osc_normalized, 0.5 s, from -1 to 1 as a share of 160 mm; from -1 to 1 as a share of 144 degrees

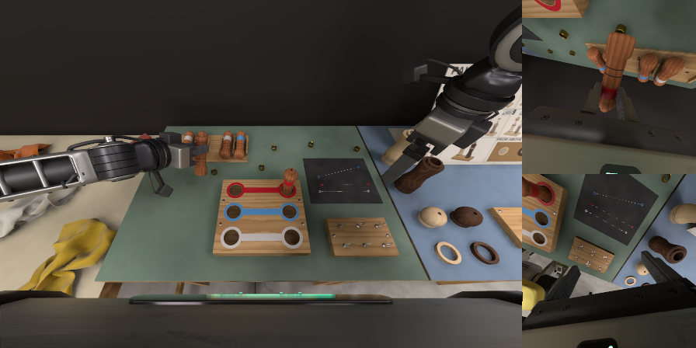R 339 -292 212, 0 0 -100, 65 -76 0, 110. L 457 175 125, 72 -39 -58, 39 91 -13, 27. Base. Head 0 55. Camera 112 0 485, 57 0 -82, 0 -100 0

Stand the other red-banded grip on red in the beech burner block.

[0.000, 0.000, 0.000, 0.000, 0.000, 0.000, -1.00, -0.387, -0.398, 0.055, -0.054, -0.154, -0.055, 1.00, 0.000, 0.000, 0.000, 0.000, 0.000]
